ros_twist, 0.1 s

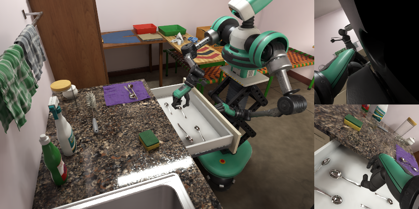R 513 176 160, 0 13 -99, 100 2 0, 11, tips 18 28 106, 18 65 108, 6 43 74, -10 40 66, -21 39 60. L 250 110 27, 81 -36 -46, -42 19 -89, 0, tips 17 -47 122, 19 -55 126, 5 -40 120, -13 -47 122, -27 -55 108. Base. Camera 925 1002 826, -26 -78 -57, -95 32 -1

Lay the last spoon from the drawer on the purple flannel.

right_twist: {linear: {x: -0.034, y: 0.072, z: -0.105}, angular: {x: -0.03, y: -0.09, z: 0.04}}
right_gripper: {position: 0.011}
right_thumb: {thumb_x: 0.000, thumb_y: 0.000, thumb_z: 0.000}
right_index: {index_x: 0.000, index_y: 0.000, index_z: 0.000}
right_middle: {middle_x: 0.000, middle_y: 0.000, middle_z: 0.000}
right_ring: {ring_x: 0.000, ring_y: 0.000, ring_z: 0.000}
right_little: {little_x: 0.000, little_y: 0.000, little_z: 0.000}
left_twist: {linear: {x: 0.000, y: 0.000, z: 0.000}, angular: {x: 0.00, y: 0.00, z: 0.00}}
left_gripper: {position: 0.000}
left_thumb: {thumb_x: 0.000, thumb_y: 0.000, thumb_z: 0.000}
left_index: {index_x: 0.000, index_y: 0.000, index_z: 0.000}
left_middle: {middle_x: 0.000, middle_y: 0.000, middle_z: 0.000}
left_ring: {ring_x: 0.000, ring_y: 0.000, ring_z: 0.000}
left_little: {little_x: 0.000, little_y: 0.000, little_z: 0.000}
cmd_vel: {linear: {x: 0.000, y: 0.000}, angular: {z: 0.00}}
